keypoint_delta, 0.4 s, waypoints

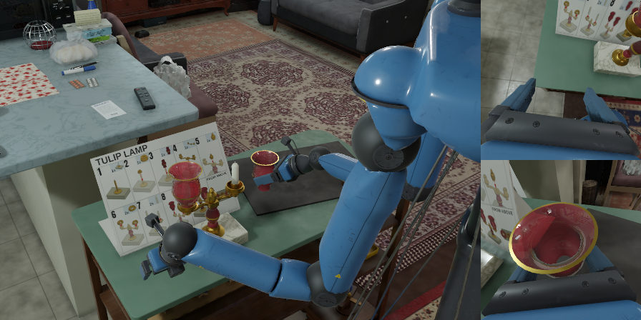R 84 978 1433, -76 53 38, 45 0 89, 80. L -184 904 922, -28 82 50, 86 -2 50, 94. Base. Camera 1783, 0 54 84, 100 0 0

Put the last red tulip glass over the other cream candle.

R472377446506500456463501460 L500500500 B500500500
